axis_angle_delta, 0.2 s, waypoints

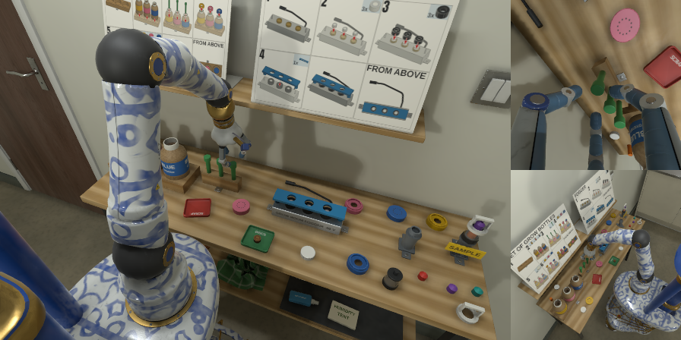R 499 23 150, 21 0 -98, -49 87 -11, 44, tips 0 -30 147, 26 15 147, -26 15 147. Base. Camera -171 -317 747, 70 27 -66, 36 -93 0

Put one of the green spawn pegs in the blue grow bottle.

position: 0.3 0.0 -1.4; rotation: -0.09 -1.00 0.02 0.1; gripper: 3.7; thumb: 0.0 0.3 0.0; index: -0.4 -0.3 0.0; middle: 0.3 -0.3 0.0
base: 0.0 0.0 0.0
